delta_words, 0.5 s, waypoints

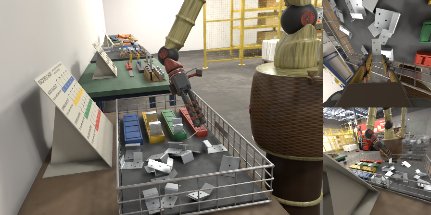R 108 367 931, 33 81 -48, 2 51 86, 31. Base. Camera 500, -2 31 95, 100 6 0

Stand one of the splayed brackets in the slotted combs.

R right 13 up 1 away 77 tipnear 5 cw 32 tipright 29 close 31 B500500500
